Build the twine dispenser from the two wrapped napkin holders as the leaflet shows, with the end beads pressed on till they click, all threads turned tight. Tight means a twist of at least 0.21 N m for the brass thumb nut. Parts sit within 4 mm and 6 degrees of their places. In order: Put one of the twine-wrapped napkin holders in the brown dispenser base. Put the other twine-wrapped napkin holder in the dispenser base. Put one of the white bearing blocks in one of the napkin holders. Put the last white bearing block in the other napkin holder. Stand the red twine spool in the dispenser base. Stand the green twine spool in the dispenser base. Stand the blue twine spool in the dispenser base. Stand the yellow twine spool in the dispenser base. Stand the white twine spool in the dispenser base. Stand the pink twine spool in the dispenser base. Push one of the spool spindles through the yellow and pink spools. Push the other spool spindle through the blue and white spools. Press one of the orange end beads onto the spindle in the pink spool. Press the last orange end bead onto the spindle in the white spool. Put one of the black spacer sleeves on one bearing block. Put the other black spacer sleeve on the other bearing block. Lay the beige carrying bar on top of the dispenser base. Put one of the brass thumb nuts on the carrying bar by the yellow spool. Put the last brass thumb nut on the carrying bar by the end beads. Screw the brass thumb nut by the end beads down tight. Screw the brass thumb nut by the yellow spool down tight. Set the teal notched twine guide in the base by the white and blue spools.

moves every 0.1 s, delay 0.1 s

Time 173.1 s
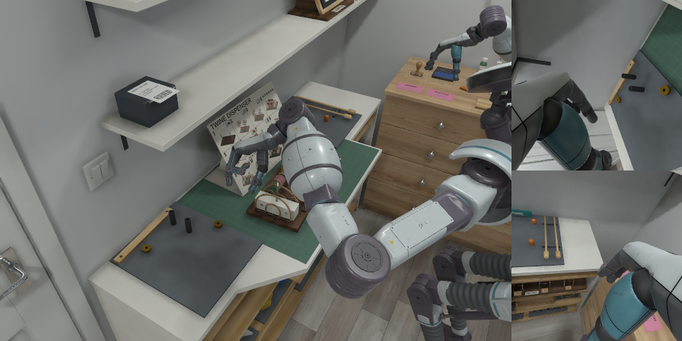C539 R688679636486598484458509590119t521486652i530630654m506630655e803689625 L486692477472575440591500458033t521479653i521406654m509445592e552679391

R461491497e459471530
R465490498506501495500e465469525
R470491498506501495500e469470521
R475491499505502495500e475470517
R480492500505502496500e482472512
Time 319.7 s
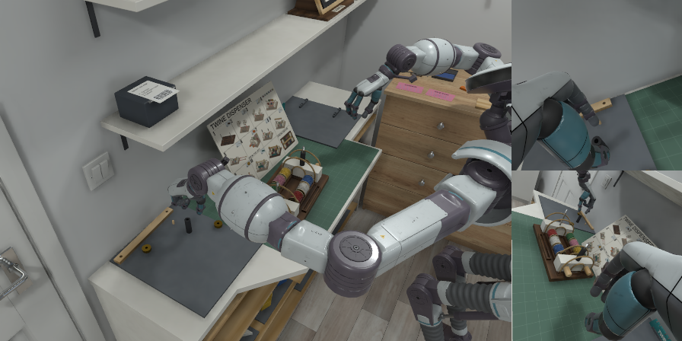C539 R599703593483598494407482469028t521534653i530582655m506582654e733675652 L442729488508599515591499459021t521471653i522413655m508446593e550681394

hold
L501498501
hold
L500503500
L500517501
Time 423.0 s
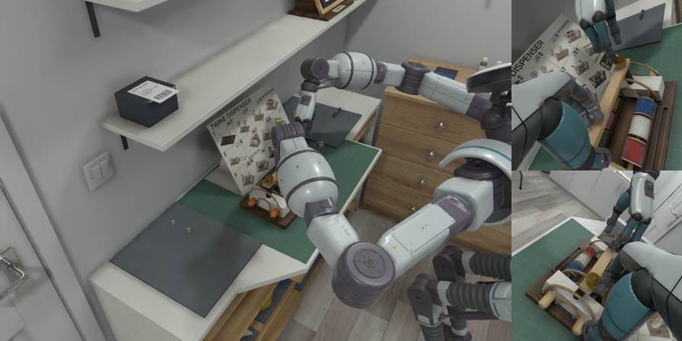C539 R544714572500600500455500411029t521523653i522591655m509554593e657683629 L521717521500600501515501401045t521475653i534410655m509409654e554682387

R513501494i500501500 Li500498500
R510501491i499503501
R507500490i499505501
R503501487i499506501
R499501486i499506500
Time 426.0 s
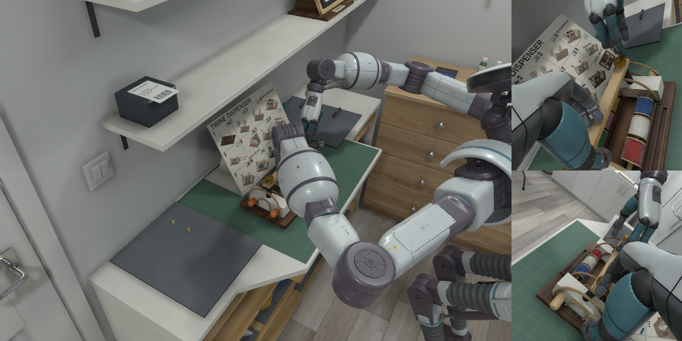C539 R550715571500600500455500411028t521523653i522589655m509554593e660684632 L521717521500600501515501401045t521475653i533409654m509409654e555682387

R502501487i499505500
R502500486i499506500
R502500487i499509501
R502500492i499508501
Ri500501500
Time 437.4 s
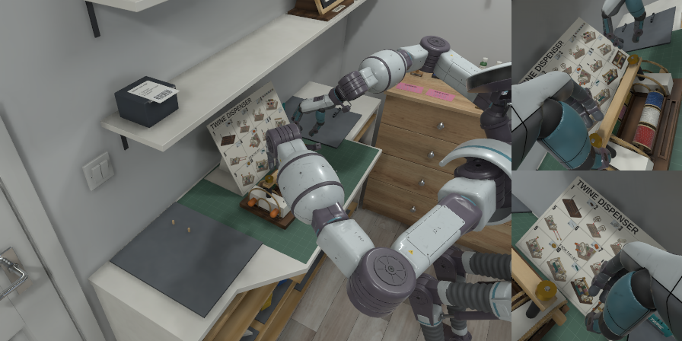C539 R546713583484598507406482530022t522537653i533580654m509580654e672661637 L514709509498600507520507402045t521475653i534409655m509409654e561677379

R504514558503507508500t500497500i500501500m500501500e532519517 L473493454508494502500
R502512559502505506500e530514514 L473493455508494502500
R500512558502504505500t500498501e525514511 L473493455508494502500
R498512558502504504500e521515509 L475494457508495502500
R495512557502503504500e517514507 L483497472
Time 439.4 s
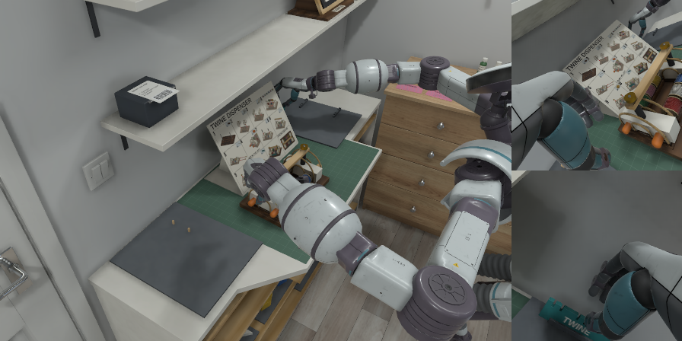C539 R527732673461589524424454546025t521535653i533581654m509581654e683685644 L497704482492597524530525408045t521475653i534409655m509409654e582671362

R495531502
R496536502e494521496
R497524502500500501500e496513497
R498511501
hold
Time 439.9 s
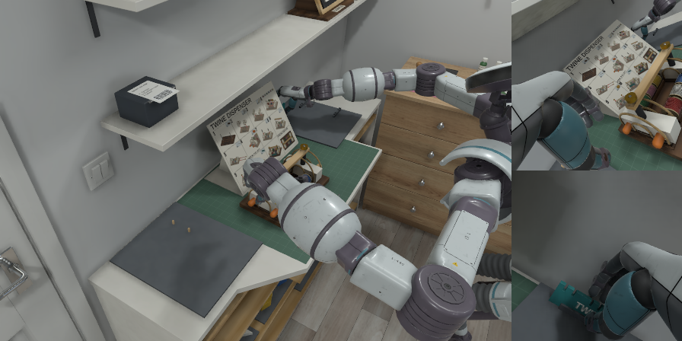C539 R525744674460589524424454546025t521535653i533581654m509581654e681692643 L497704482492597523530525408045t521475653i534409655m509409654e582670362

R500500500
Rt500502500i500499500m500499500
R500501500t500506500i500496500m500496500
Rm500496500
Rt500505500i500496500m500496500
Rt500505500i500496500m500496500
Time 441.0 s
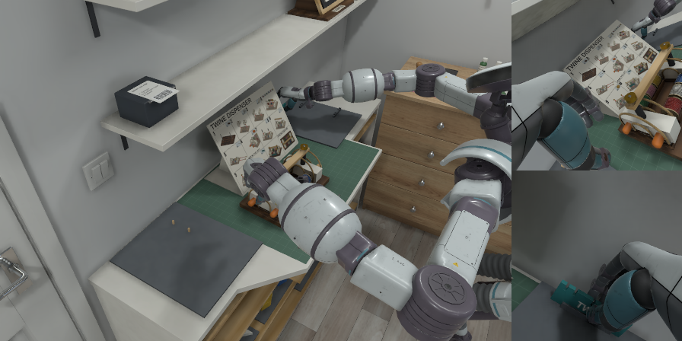C539 R525744674460589524424454546007t522545654i533572655m509572655e681692642 L497704482492597524530525408045t521475653i534409655m509409654e582670362

Rt501514495i499495498m499494497
Rt502523491i498492496m499491495
Rt503523491i498491496m499490495
Ri498491497
hold
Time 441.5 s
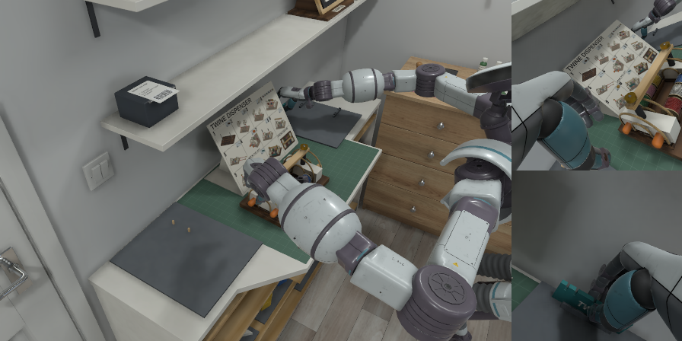C539 R525745674460589524424454546003t521547653i533570654m509571653e681693642 L497704482492597523530525408045t521475653i534409655m509409654e582670362

hold
hold
hold
R501500500
hold
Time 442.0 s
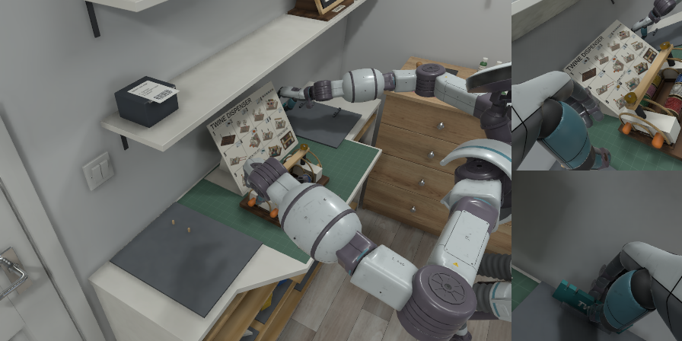C539 R525744674460589524424454546003t521547653i533571654m509571653e681692642 L497704482492597523530525408045t521475653i534409655m509409654e582670362

hold
hold
R501493499
R504485497
R510478489
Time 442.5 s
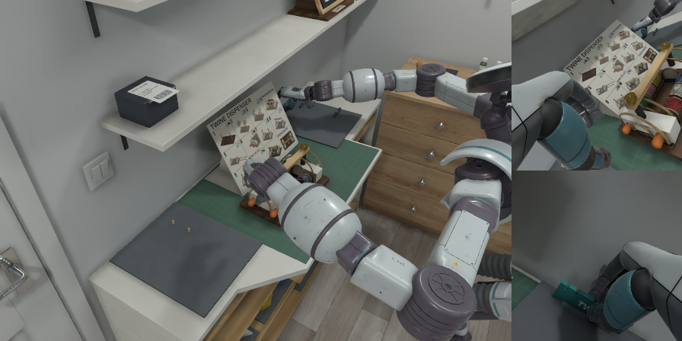C539 R526744674460589524424454546002t521547653i533571654m509571653e681692643 L497704482492597523530525408045t521475653i534409655m509409654e582670362

R516477478500501499500
R522475468499501498500e519483508
R526474461499501497500e520479508
R529473457499501497500e522479508
R529474455499501497500e518481506
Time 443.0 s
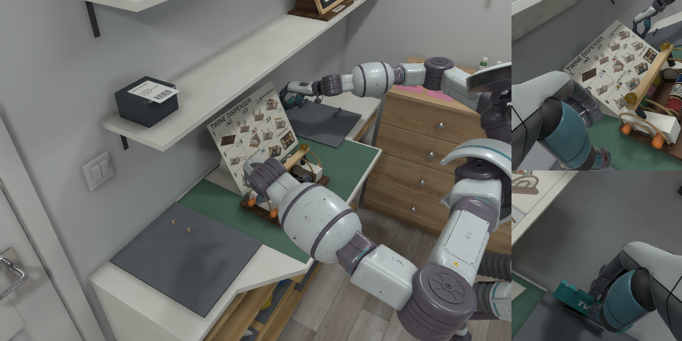C539 R534732663462589524424455547002t522548652i533571654m509570653e690686646 L497704482492597524530525408045t521475653i534409655m509409654e582670362

R529474456498501497500t502521492i499490496m499491496e517481505
R529473457498501496500e513480503
R529475456498501496500e511479502
R528473456499501496500e508480501
R527476455499501496500e505481500
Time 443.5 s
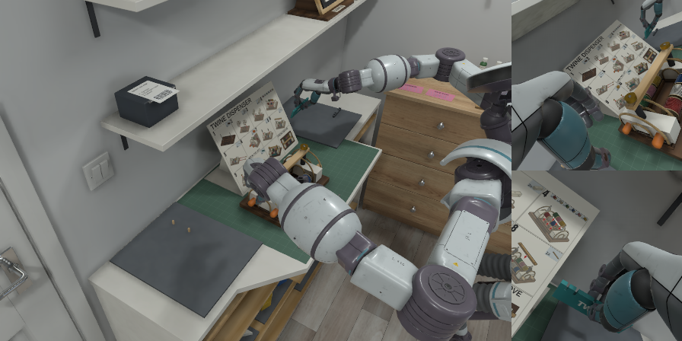C539 R549719641466591523424459549002t521547653i533570654m509570653e699677649 L497704482492597524530525408045t521475653i534409655m509409654e582670362

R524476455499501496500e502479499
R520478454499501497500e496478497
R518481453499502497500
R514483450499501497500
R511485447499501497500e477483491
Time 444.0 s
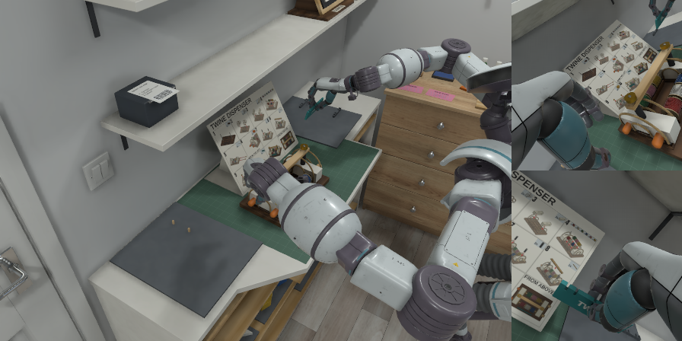C539 R561708618470593523423462551002t521547653i533570654m509570653e699668648 L497704482492597524530525408045t521475653i534409655m509409654e582670362

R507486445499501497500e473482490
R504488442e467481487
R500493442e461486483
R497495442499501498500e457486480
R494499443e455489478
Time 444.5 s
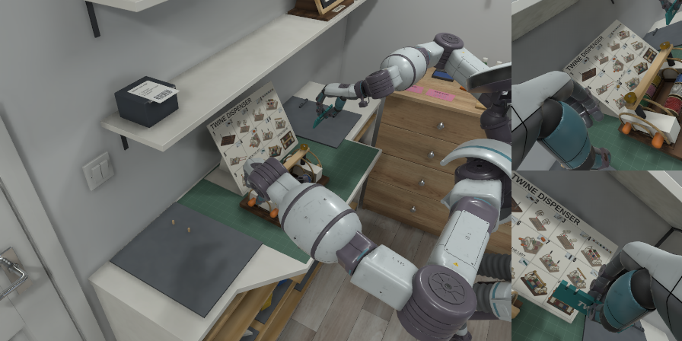C539 R564701591473594522423465553002t521547653i533570654m509570653e686660643 L497704482492597523530525408045t521475653i534409655m509409654e582670362

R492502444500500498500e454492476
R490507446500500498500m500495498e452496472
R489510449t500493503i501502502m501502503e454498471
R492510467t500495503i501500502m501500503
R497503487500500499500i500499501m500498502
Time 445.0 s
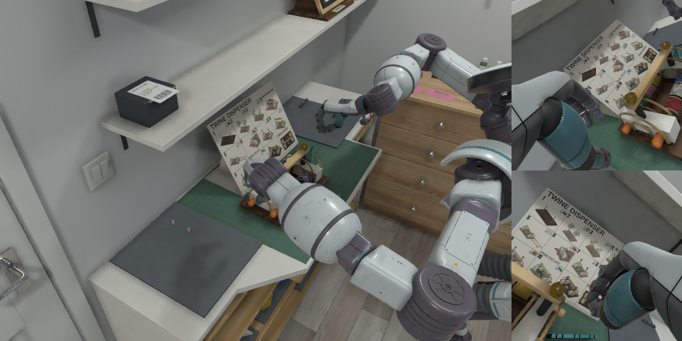C539 R560703563476595522422468554000t522555651i533568653m509566653e663657630 L497705482492597523530525408045t521475653i534409655m509409654e582671362

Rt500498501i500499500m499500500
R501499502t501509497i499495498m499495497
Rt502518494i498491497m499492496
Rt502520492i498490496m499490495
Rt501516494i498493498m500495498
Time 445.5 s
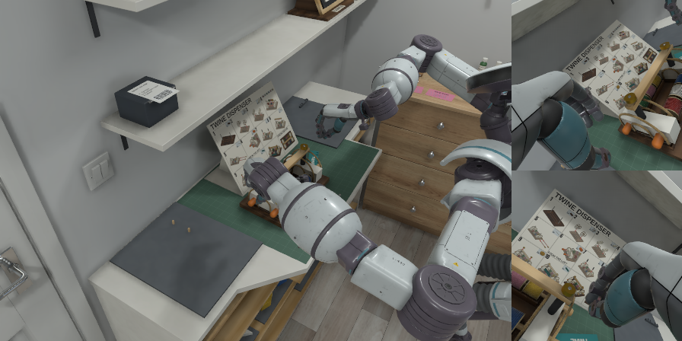C539 R560704560476595522422468554000t522554652i533565654m508564653e660657628 L497704482492597523530525408045t521475653i534409655m509409654e582671362

Rt500504499i499506502m500493495
Rt500482504i500527505m498486476
Rt497454504i496546503m498486456
Rt495441500i493548498m499496451
Rt501458497i490535494m502505468
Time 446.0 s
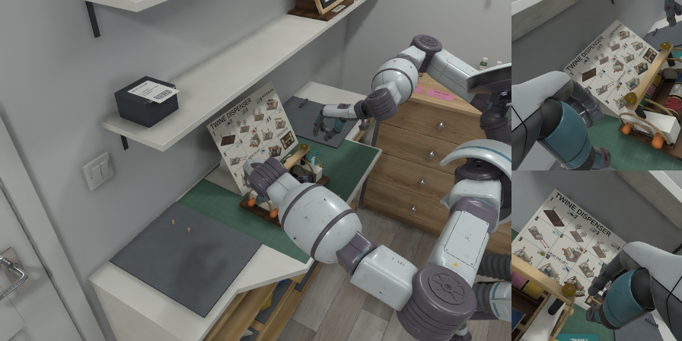C539 R560704560476595522422468554016t521535656i533594659m506549626e660657628 L497704482492597523530525408045t521475653i534409655m509409654e582671362

Rt502474495i493519495
Ri496508497m501501495
Ri498502499
hold
hold
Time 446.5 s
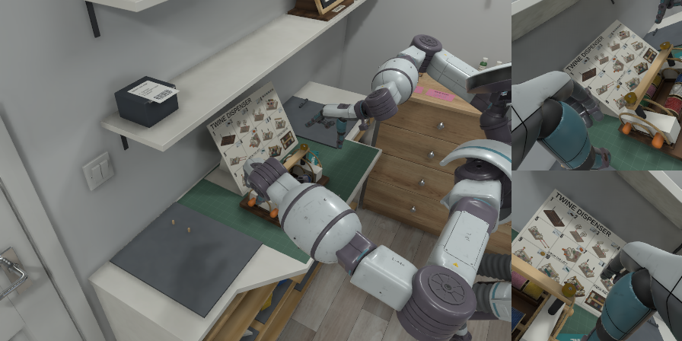C539 R560704560476595522422468554083t521487652i522628653m508554593e660657628 L497704482492597523530525408045t521475653i534409655m509409654e582671362

hold
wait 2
R499511510498494496500t500508501i500497501
R497522520495488492500t500511501i500493501
R496532530494486490500t500512501i500491501e531526525
R496536532494486491500t500511500i500490500e529525521
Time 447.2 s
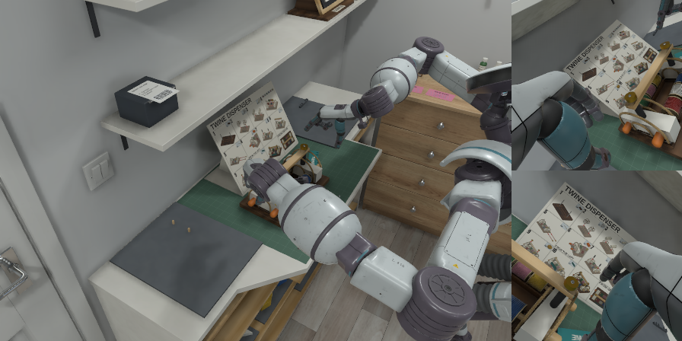C539 R559710564481597516415476547071t521496653i522621655m508554593e664661632 L497704482492597524530525408045t521475653i534409655m509409654e582670362

R495543533494487492500t500511500i500491500e529528520
R494548532494488492500t500511500i500490500e525531517
R494551531495489493500t500509497i499490499e520532513
R495551527495490494500t501510491i500490493e517530510
R497552524495490494500t502511484i501490488e513528507
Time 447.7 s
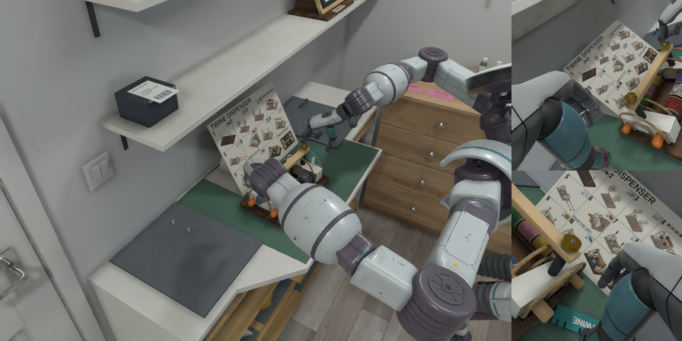C539 R557732579494600505405492529046t522513651i521604654m508554593e676674640 L497704482492597524530525408045t521475653i534409655m509409654e582671362

R498550521496490494500t502508485i503491484e510526505
R498534514497494496500t501504490i501497492e506518503
R499513506t500502495i501497493
Rt500501498
Rt501501499
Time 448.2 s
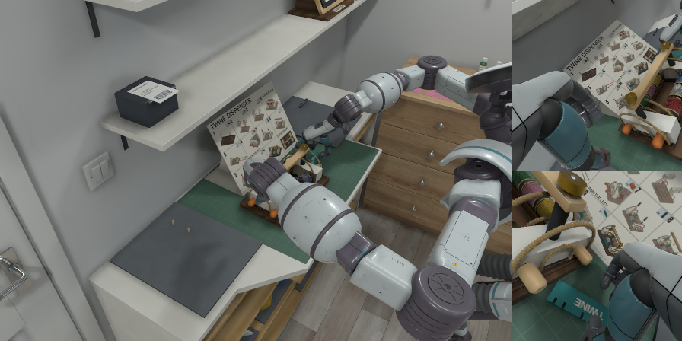C539 R556748586501600500402501519029t524524633i524593636m508554593e680684643 L497704482492597523530525408045t521475653i534409655m509409654e582671362

R500500500t501500500
hold
hold
R500506500500499500500
R500511500t499500500
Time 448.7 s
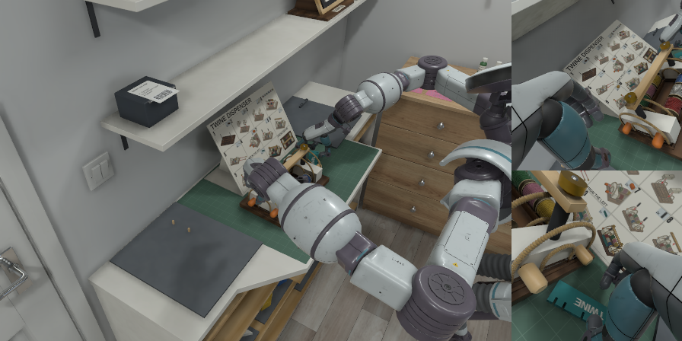C539 R556748586500600500402500520028t525524633i525592635m508554593e680684643 L497704482492597523530525408045t521475653i534409655m509409654e582671362

R500516500
R500515500
hold
R500503500
hold
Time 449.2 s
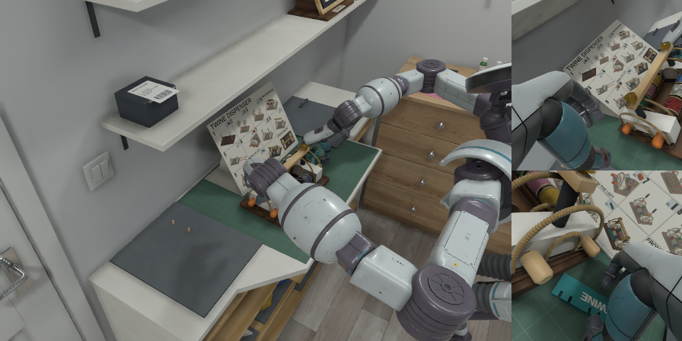C539 R556754586500600500402500519028t524524633i525592635m508554593e680688642 L497704482492597523530525408045t521475653i534409655m509409654e582671362

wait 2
R500502501
R501504501
R501505501
R501504500
R500503500
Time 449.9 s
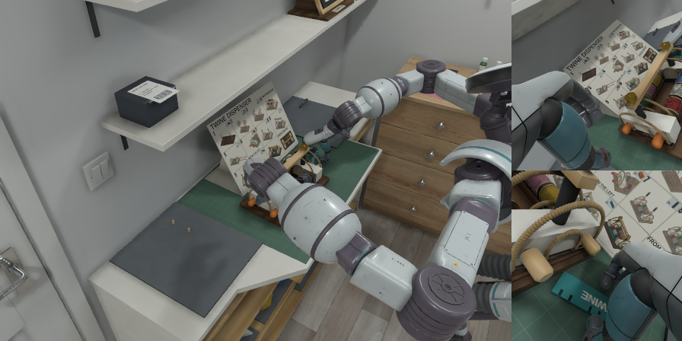C539 R556756587500600500402500519028t524524633i525592635m508554593e680689643 L497704482492597524530525408045t521475653i534409655m509409654e582671362

hold
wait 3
R500501500
R500502500
hold
R500502500
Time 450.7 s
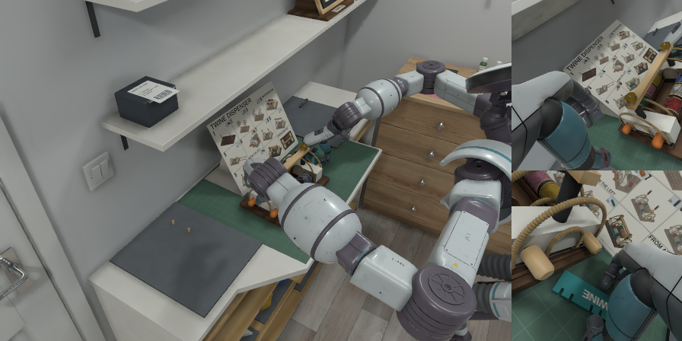C539 R556756587500600500402500519028t524524633i525592634m508554593e680689642 L497704482492597524530525408045t521475653i534409655m509409654e582671362

Ri500500501
hold
Ri500501501
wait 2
Rt500502500i500497501
Rt500504500i500496501
Rt500505500i500495500
Rt500504500i500495500
Rt500503500i500495500
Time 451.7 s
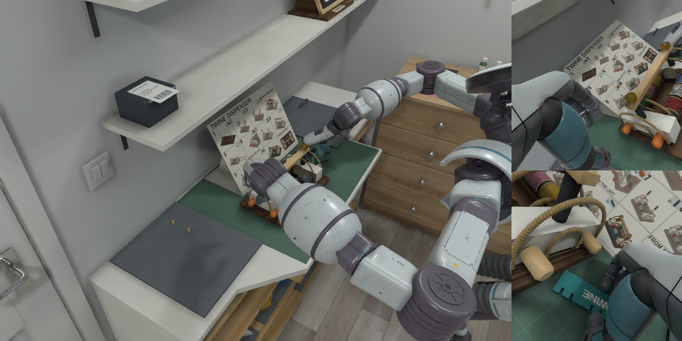C539 R556756587500600500402500519022t524529633i525588635m508554593e680689642 L497704482492597524530525408045t521475653i534409655m509409654e582671362

Rt500502500i500495501
Rt500499500i500499500m500500499
Rt500501499i500498499m500500496
Ri501497499
Rt501504499i501496499m500500496
Ri501496499m501500496
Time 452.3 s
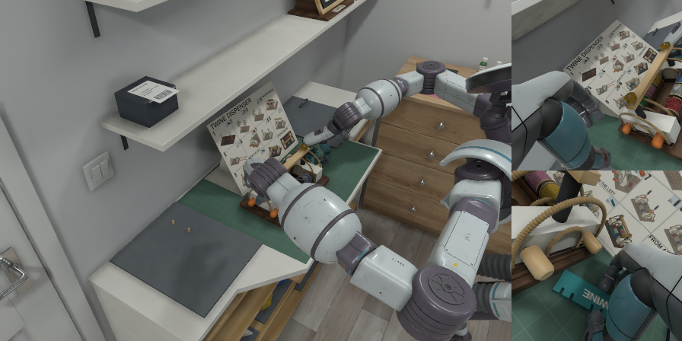C539 R556757587500600500402500519020t524530633i525586635m508554589e680689642 L497704482492597524530525408045t521475653i534409655m509409654e582671362

Ri500496499m501500496
Rm500500496
Rm500500496
Rm500500496
hold
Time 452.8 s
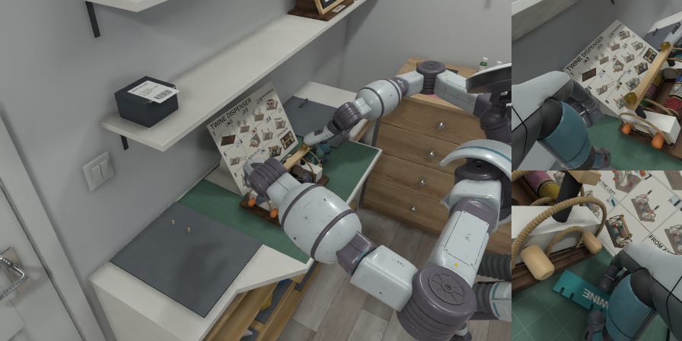C539 R556757587500600500402500519019t524530633i525586634m509554583e680689642 L497704482492597524530525408045t521475653i534409655m509409654e582671362

Rm500501497
hold
hold
R501498501
R501496501
R501493501
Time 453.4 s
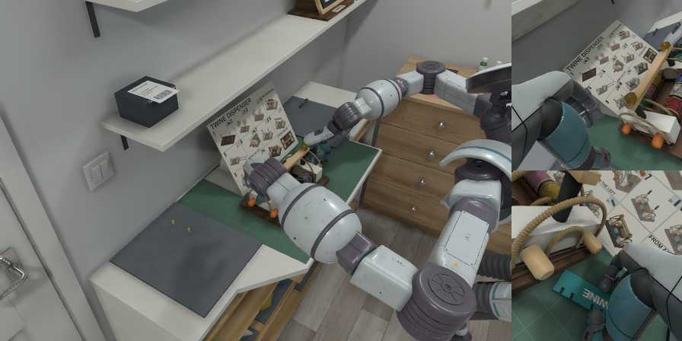C539 R557756587500600500402500519019t524530633i525586635m509555579e680689643 L497704482492597524530525408045t521475653i534409655m509409654e582671362

R501493501
R501492501
R501492501
R500491501
R500492501
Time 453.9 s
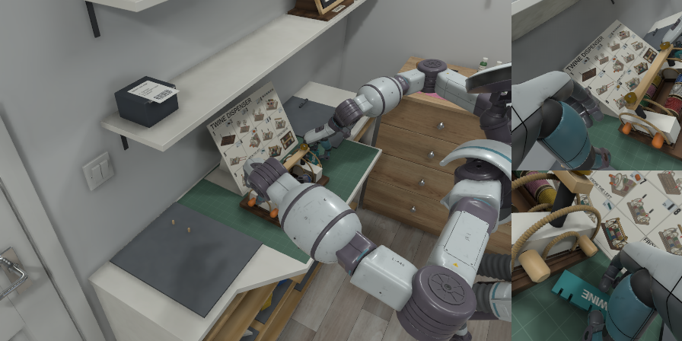C539 R557753587500600500402500519019t524530633i525585635m509555579e681688643 L497704482492597524530525408045t521475653i534409655m509409654e582671362

R500495501
hold
R500500500t500504499i501496500m500501499
hold
hold
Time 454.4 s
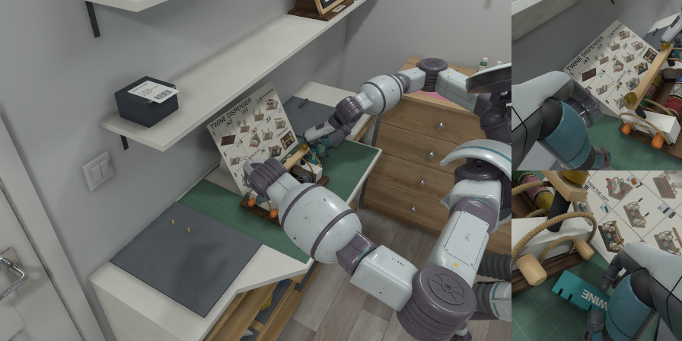C539 R557751588500600500402500519019t524530633i525585635m509555579e681687643 L497704482492597524530525408045t521475653i534409655m509409654e582671362

R500493500
R501484499500499500500e500488500
R505470497500496500500e506480503
R509461495500491499500e508476503
R512452493500487499500e510474503
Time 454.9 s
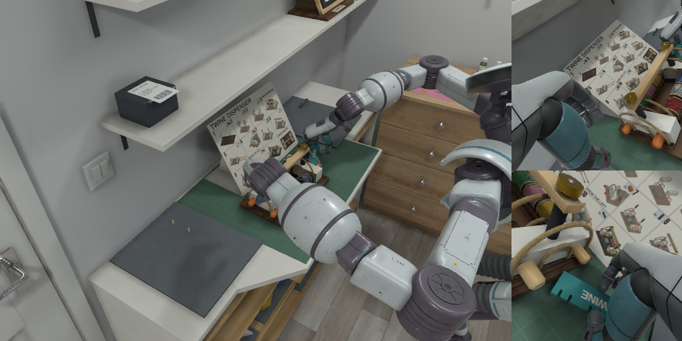C539 R558745587500600500401500517020t524530634i526585635m509556578e682683643 L497704482492597523530525408045t521475653i534409655m509409654e582670362

R513448490500485499500e510471502
R509449484500484498500
R502451478500484498500
R494459473500482498500
R487466469500481498500
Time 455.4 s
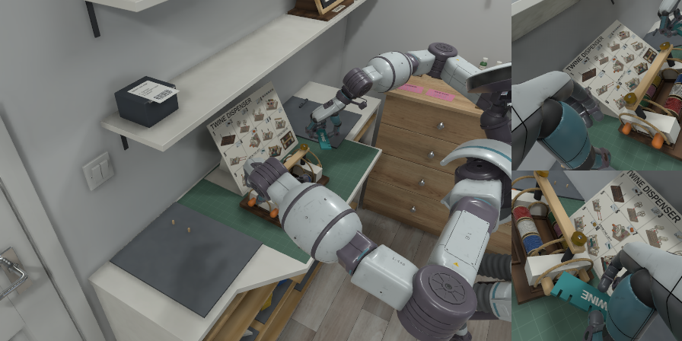C539 R563721581502600501400502492020t524530634i526585635m509556578e685670644 L497704482492597523530525408045t521475653i534409655m509409654e582670362

R481472465500481498500e468487484
R476475461500481498500
R472480459500481498500
R469486460500480498500
R467493461500480499500e453504470
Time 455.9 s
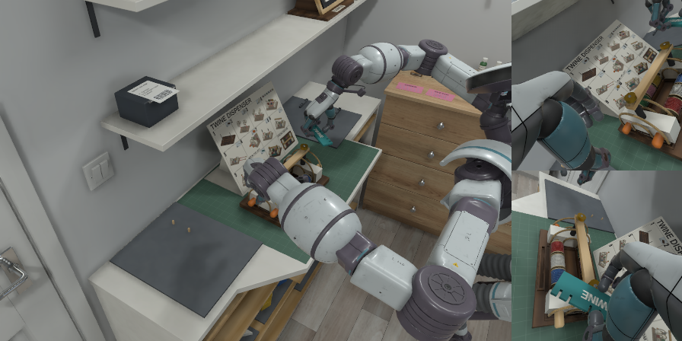C539 R553706563504600503409505460020t524530634i526585635m509556578e668665635 L497704482492597523530525408045t521475653i534409655m509409654e582671362

R465501462500481499500e453507467
R462510464500481499500e453512464
R460519467500481499500e453518461
R458526469500481499500e455520458
R461527472501482499500e460508457
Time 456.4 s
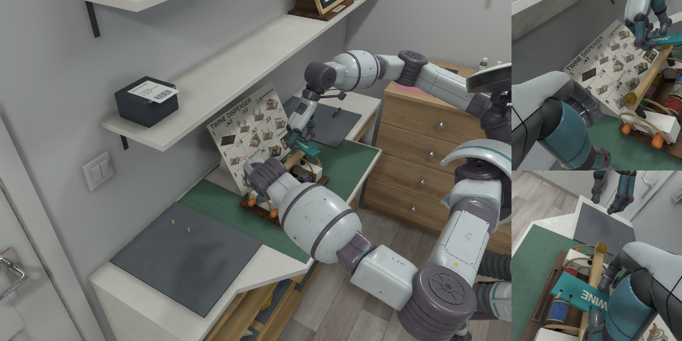C539 R535708545506600505428508431020t524530634i526585635m509556578e644670618 L497704482492597523530525408045t521475653i534409655m509409654e582670362

R475518482501488500500e475499471
R490506493
hold
hold
hold
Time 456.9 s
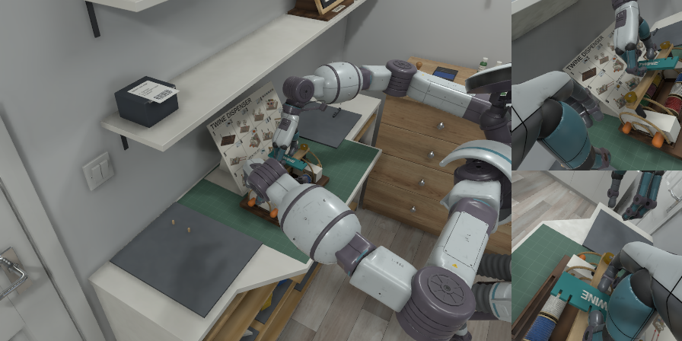C539 R524716537506600507441509420019t524530634i526585635m509556578e633672606 L497704482492597524530525408045t521475653i534409655m509409654e582671362

hold
hold
R500500499
hold
hold
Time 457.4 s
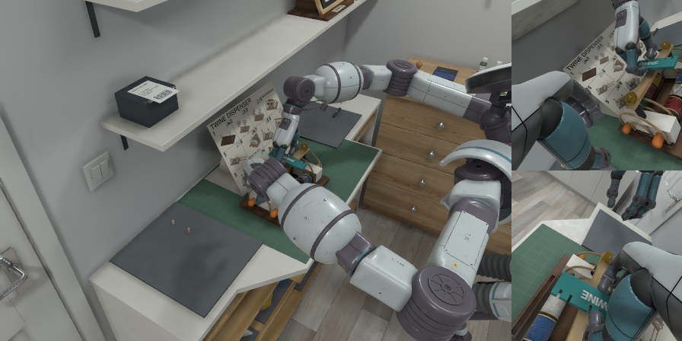C539 R524715537506600506441509420019t524530634i526585635m509556578e633672606 L497704482492597524530525408045t521475653i534409655m509409654e582671362

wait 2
R500502500
R500504500
R500506500
R499507501
R500507501
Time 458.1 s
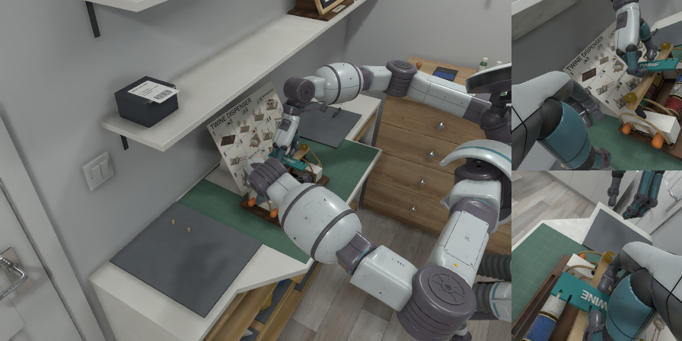C539 R524717537506600506441509420019t524530634i526585635m509556578e633672606 L497704482492597523530525408045t521475653i534409655m509409654e582671362

R500506500
R500504500
R500503500
R500503500
hold
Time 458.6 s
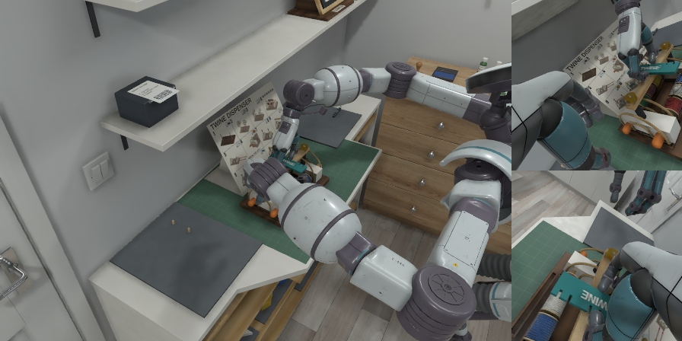C539 R524719537506600506441509420019t524530634i526585635m509556578e633674606 L497704482492597524530525408045t521475653i534409655m509409654e582671362

hold
hold
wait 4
R501499500t501503499i500497499
Rt500501500i500499500
Rt500499500i500501500
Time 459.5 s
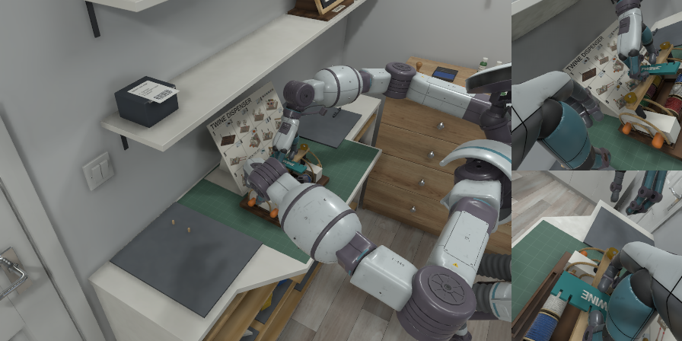C539 R524720537506600506441509420020t524530634i526585635m509556578e633674607 L497704482492597523530525408045t521475653i534409655m509409654e582671362

hold
Rt500499500i500501500
Rt500498500i500502500
Rt500496500i500505500m500499503
Rt500495500i499506499m500498508
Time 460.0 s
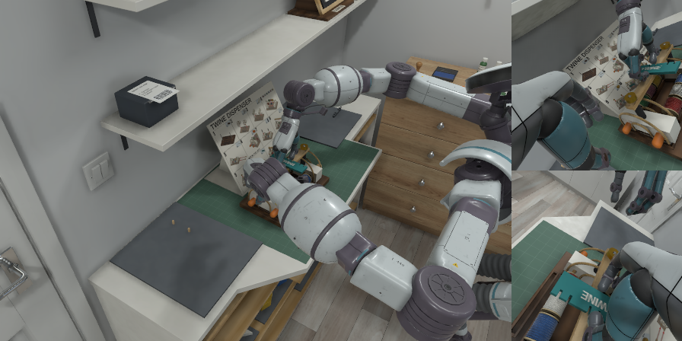C539 R524720537506600506441509420022t524529634i526586636m509556578e633674607 L497704482492597524530525408045t521475653i534409655m509409654e582671362

Rm500498509
Ri499502500m500499509
Rt500500499m500500506
R500498500t499499501i499501502m500501504
R500490500t500499501e500492499
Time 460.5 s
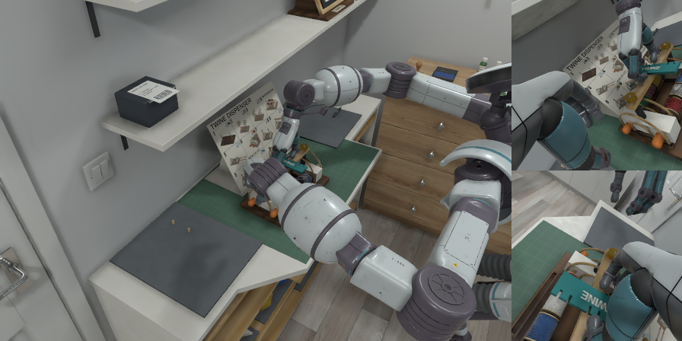C539 R524720537506600506441509420029t524524634i525592635m509554590e633674607 L497704482492597523530525408045t521475653i534409655m509409654e582671362

R500481500i500501501m500500501e502480499
R500476500e501472497
R500477500e502475497
R500484500m500500501
hold
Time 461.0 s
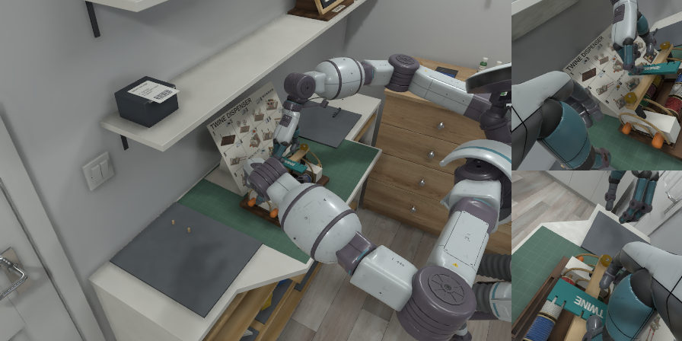C539 R524711537505600507441509420030t524523635i524593637m509554592e634665606 L497704482492597524530525408045t521475653i534409655m509409654e582671362

hold
hold
hold
Rt500499501i500501502
Rt500494509i500509510m499502513
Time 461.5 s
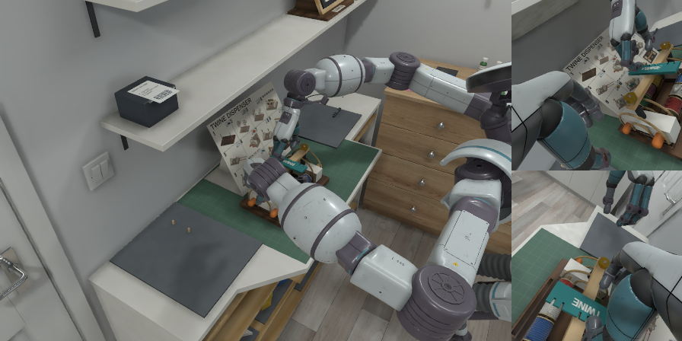C539 R524710537506600506441509420030t524523635i524594637m509554593e634664605 L497704482492597523530525408045t521475653i534409655m509409654e582670362

Rt500481517i502522517m498515539
Rt499472515i507530513m499550555
Rt501473507i508523505m501564544
Rt499483501i507510500m502550518
Rt498493499i503503499m502529502
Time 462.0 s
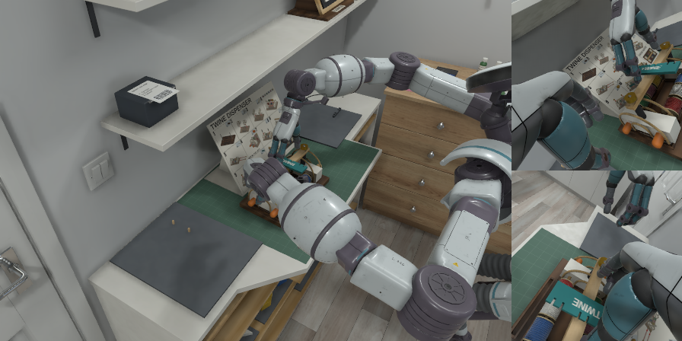C539 R524710537506600506441509420108t524491653i531629654m508610655e634664605 L497704482492597523530525408045t521475653i534409655m509409654e582670362

Rt497498499m501514499
hold
hold
hold
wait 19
R506497503498507497500t500509502i501499500m500497500
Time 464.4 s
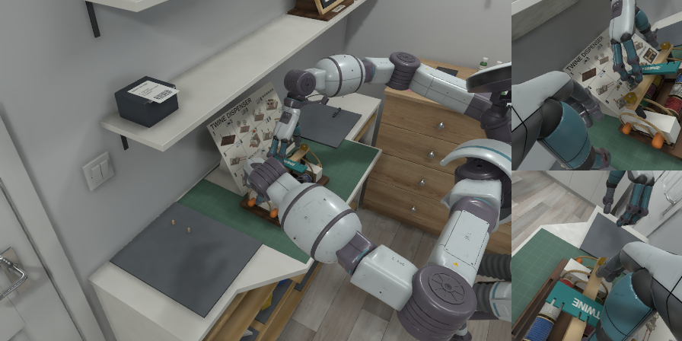C539 R524710537506600506441509420119t521486652i533626655m509630655e634664605 L497704482492597523530525408045t521475653i534409655m509409654e582670362

R513493505495514494500t500512502i501495500m500494500
R517490507494518492500t500514501i501493499m500491500
R518491506494518492500t500512500i500496498m500490500e517488516
R518491506494518492500t500510500i500497498m500489500
R518492506494518492500t500510500i500496499m500489500
